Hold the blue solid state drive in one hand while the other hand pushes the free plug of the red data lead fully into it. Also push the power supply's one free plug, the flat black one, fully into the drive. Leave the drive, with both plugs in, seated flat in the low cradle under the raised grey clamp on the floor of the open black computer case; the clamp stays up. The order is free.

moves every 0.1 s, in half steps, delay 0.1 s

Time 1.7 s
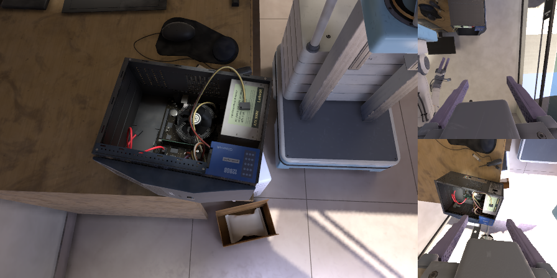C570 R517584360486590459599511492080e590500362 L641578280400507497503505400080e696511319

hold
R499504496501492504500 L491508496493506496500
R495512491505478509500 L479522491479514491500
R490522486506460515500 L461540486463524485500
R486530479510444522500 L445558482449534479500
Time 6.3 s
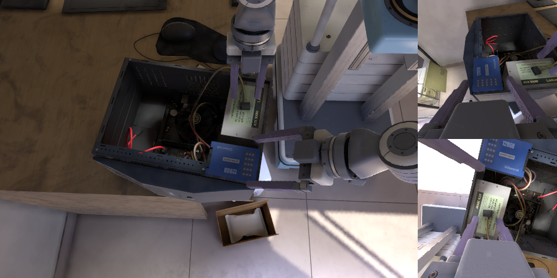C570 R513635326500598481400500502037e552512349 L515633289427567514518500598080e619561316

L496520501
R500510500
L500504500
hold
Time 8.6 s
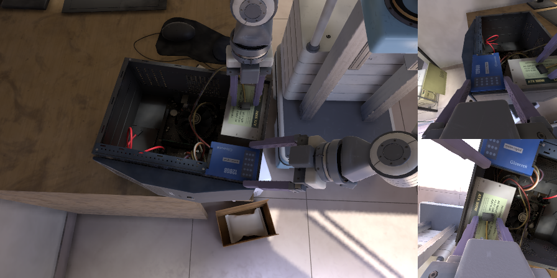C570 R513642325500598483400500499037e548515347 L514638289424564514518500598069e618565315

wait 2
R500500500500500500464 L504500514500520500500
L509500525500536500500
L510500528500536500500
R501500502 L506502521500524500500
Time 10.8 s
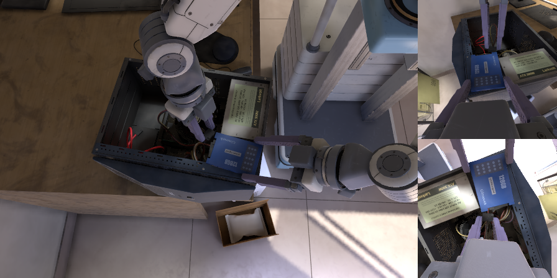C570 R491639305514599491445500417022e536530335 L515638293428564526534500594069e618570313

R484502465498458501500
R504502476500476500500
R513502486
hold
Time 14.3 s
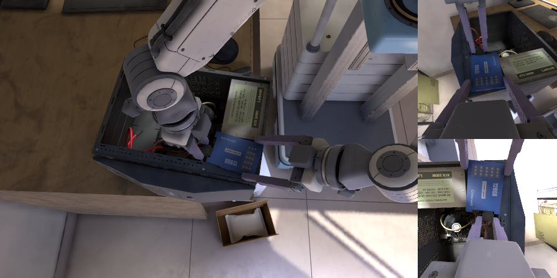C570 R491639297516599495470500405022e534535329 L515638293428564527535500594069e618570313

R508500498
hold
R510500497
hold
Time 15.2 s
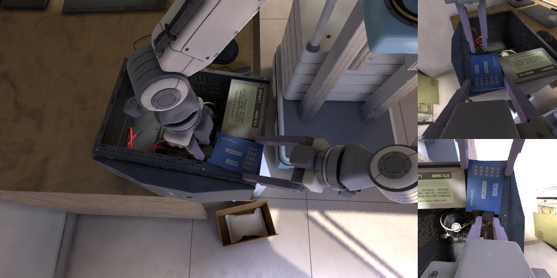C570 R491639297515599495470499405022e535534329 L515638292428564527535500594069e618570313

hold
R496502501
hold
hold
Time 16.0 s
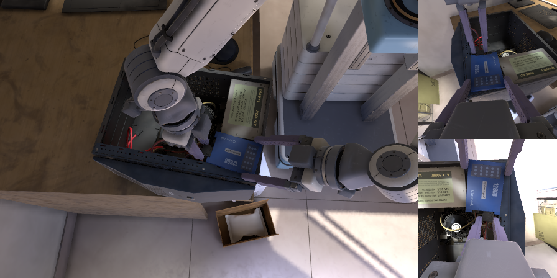C570 R491640297516599495470500405022e534535329 L515638293428564527535500594069e618570313

R506500498
R506500498
hold
hold
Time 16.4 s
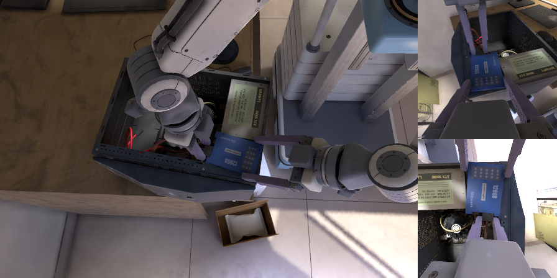C570 R492639297516599495470500405022e535535329 L515638293428564527535500594069e618570313

hold
R502500499
R504500499
R506500498
hold
R508500498
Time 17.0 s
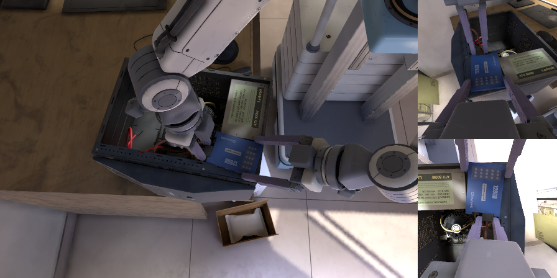C570 R492639297516599495470500405022e535534329 L515638293428564527535500594069e618570313

hold
hold
hold
R504500499499500498510
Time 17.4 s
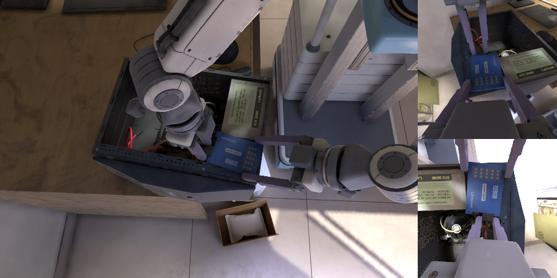C570 R492639297515599495470500405022e535534329 L515638293428564527535500594069e618570313

R502500499499500498508
R496500501
R494496502
R495474503500504500500
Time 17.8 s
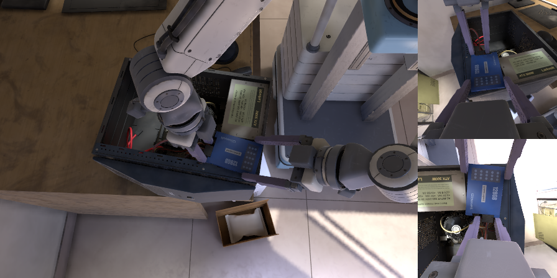C570 R492639297516599495470500405030e535534329 L515638293428564527535500594069e618570313

R493450506500514500500
R482442517498538499500
R470448529497566497500
R463464539495586495500
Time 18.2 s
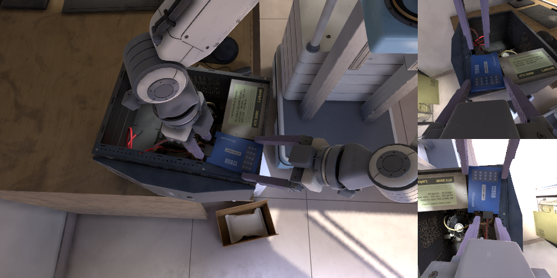C570 R491634298516599493463499407030e536532331 L515638293428564527535500594069e618570313

R458476542494596493500
R456486545494600493500
R454490545494600493500
R454492544495600495500
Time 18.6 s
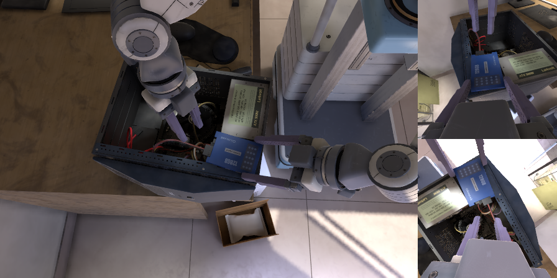C570 R485629304513598483424499435030e535529338 L515638293428564527535500594069e618570313

R451496542493600498500
R448504539491600498500
R448510537490600501500
R445514535488600501500
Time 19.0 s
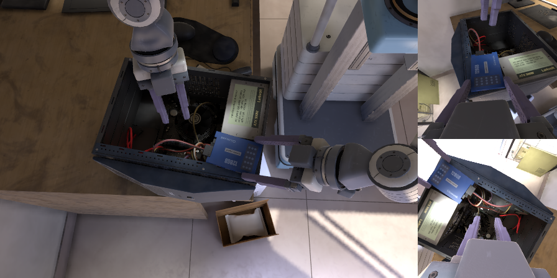C570 R477628311503597475401499485030e535527344 L515638293428564527535500594069e618570313

R445518534488600503500
R442522532488600503500
R440528533489600505500
R435544528489598505500
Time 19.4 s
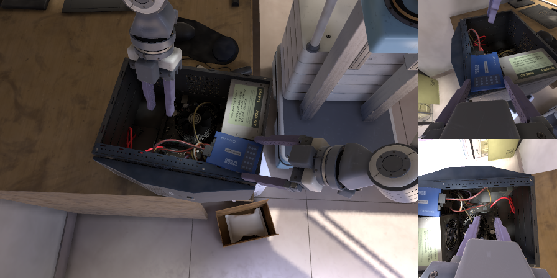C570 R470631316489595471405499532030e535527347 L515638293428564527535500594069e618570313

R432564523491592505500
R433584512493574504500
R438592502497554503500
R449588497499536502500
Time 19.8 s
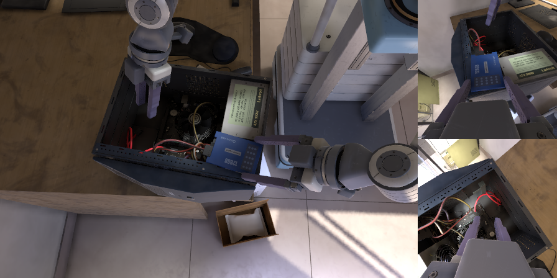C570 R458640320472593477438501578030e530532347 L515638293428564527535500594069e618570313

R461574494500524500500
R476548496
R487526497
hold
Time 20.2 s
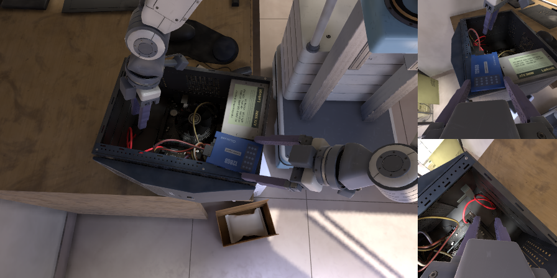C570 R451652320468593482452501588030e524543344 L515638293428564527535500594069e618570313

hold
hold
hold
R497510503502496501490
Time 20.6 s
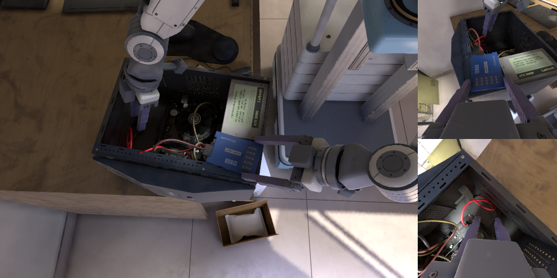C570 R450654319468593482453501588030e523544343 L515638293428564527535500594069e618570313

R496522507504492501500
R493538512506486500500
R492550515508484500500
R490556515510482499500
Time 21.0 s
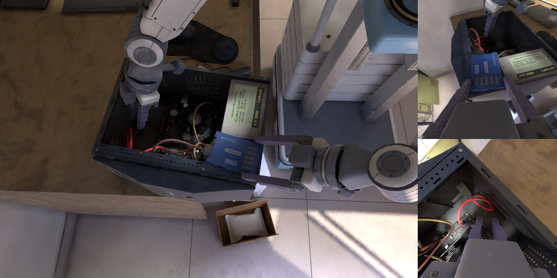C570 R450657321468593483449499586020e522546344 L515638293428564527535500594069e618570313

R487558514510482499500
R485560512508486500500
R484558510504490499500
R483556507
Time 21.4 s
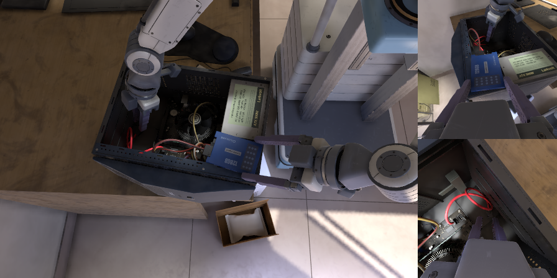C570 R448666323470594485441495581020e518554344 L515638293428564527535500594069e618570313

R483550505
R486544502
R490534501
R494522500
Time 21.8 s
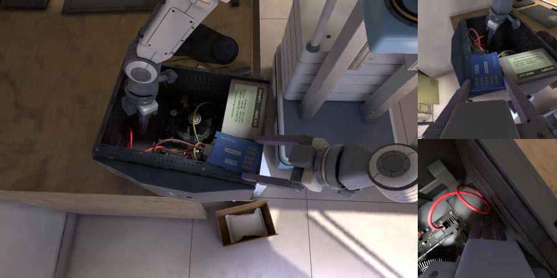C570 R445674323471594484440495580020e516563344 L515638293428564527535500594069e618570313

R496510499501500502500
hold
hold
hold
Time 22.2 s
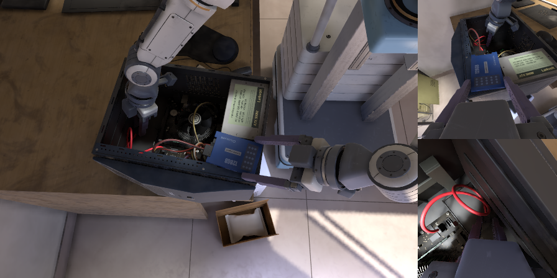C570 R444676323471594484440494580020e515565344 L515638293428564527535500594069e618570313

hold
R499504498
R498506499499500498500
R498508499
hold
R500504500
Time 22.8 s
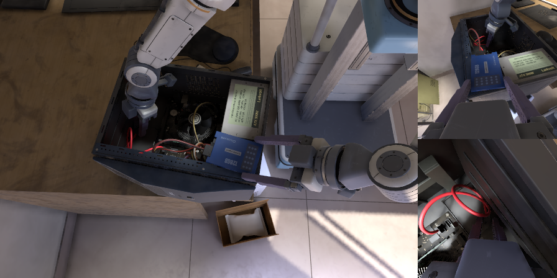C570 R444677323471594484440495580020e515566344 L515638293428564527535500594069e618570313

hold
R500504500
hold
R500504500
hold
R500500500 L500500500500500500500
hold
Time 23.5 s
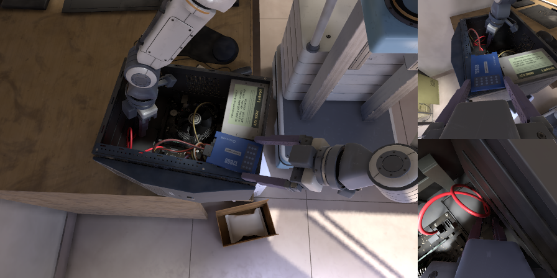C570 R444678323471594484440495580020e515567344 L515638293428564527535500594069e618570313

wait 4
R500500500500500500480
hold
hold
hold
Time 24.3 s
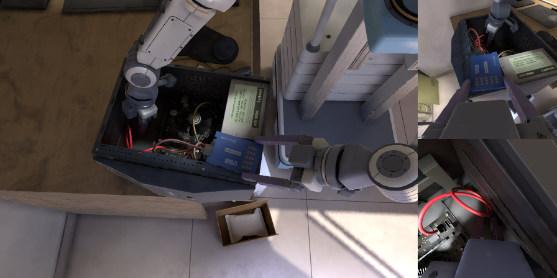C570 R444678323471595484440495580013e515567344 L515638293428564527535500594069e618570313

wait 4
R506500498500506500500
R512500497500512500500
R519498495500522500500
R525498493500528500500
R527498493500532500500
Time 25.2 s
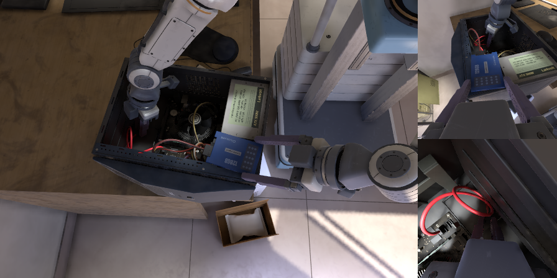C570 R446678323470594486444495583013e515565343 L515638293428564527535500594069e618570313

R528500495500532500500
R524500496500528500500
R520502497500522500500
R514502496500514500500
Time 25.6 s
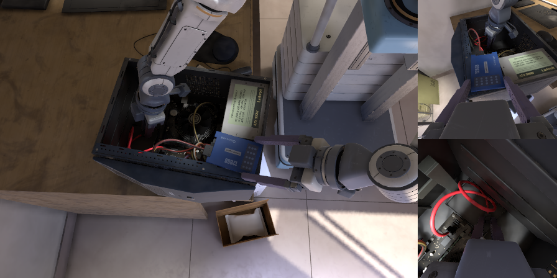C570 R450677322468594491459495591013e517562340 L515638293428564527535500594069e618570313

hold
hold
hold
hold
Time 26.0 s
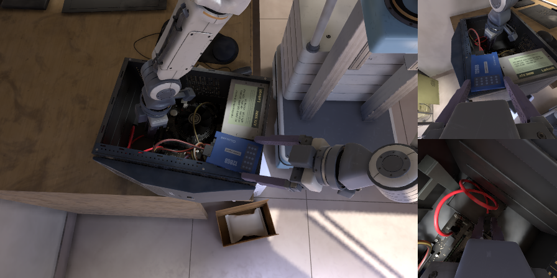C570 R451678321468594493465495593013e517561339 L515638293428564527535500594069e618570313

hold
R500500500500500500510
R500500500500500500506
hold
hold
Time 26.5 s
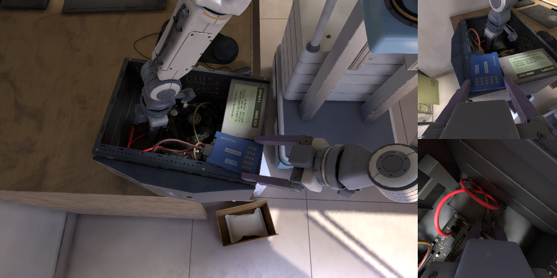C570 R451678321468594493465495593019e517561339 L515638293428564527535500594069e618570313

hold
hold
R498500501499500498500
R496500499501500496500
R494502500502500491500
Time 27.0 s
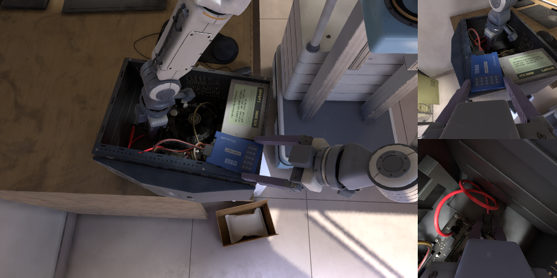C570 R451678321468595493464495593019e517561339 L515638293428564527535500594069e618570313

R491502496501500489500
R488502495501498487500
R486500495501498487500
R486500495500498485500
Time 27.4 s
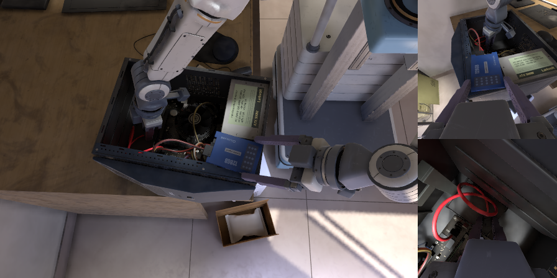C570 R450678321474596493464496593019e516564339 L515638293428564527535500594069e618570313

R488502495500498485500
R488502495
R493502496500500492500
hold
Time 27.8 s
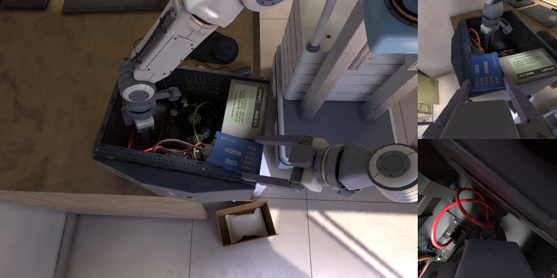C570 R448678320480598493463499593019e515569339 L515638293428564527535500594069e618570313

R498500499499500496500
hold
hold
hold
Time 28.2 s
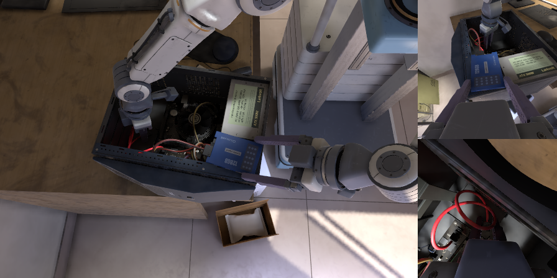C570 R447678320483598493463500593019e515571339 L515638293428564527535500594069e618570313

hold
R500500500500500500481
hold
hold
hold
